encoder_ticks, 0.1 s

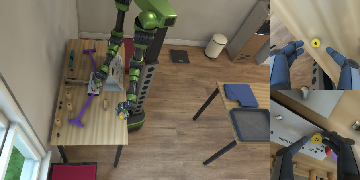R joints -54 6 71 -31 -100 -53, 337 39 864, 0 1 -100, -30 95 1, 36, tips 0 -27 146, 12 26 146, -12 26 147. L joints 68 -20 95 31 -96 55, 198 382 855, -4 4 -100, 59 -81 -5, 58, tips 0 38 145, 12 -37 147, -12 -37 147. Torso joints 831. Base. Camera 579 1161 2446, -29 -51 -81, -94 31 15
1433,2113,2855,1690,905,1450,36,0,-27,146,12,26,146,-12,26,147,2823,1815,3130,2396,961,2678,58,0,38,145,12,-37,147,-12,-37,147,831,0,0,2048

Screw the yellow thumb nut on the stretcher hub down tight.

1432,2110,2859,1688,909,1447,36,0,-27,146,12,26,147,-12,25,147,2823,1815,3130,2396,961,2678,59,0,39,145,12,-37,147,-12,-37,147,831,0,0,2048
